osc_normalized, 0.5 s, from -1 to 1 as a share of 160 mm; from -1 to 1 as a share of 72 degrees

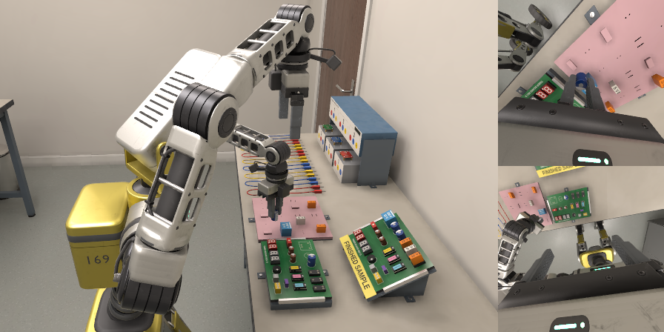R 337 52 476, 0 0 -100, 0 -100 0, 110. L 368 303 76, 0 0 -100, 83 56 1, 20. Base. Camera 149 -753 793, 11 88 -46, 99 -12 1

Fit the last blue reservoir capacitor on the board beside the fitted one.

[0.000, 0.000, 0.000, 0.000, 0.000, 0.000, -1.00, 0.166, -0.312, 0.021, -0.002, -0.002, 0.672, 1.00, 0.000, 0.000, 0.000]
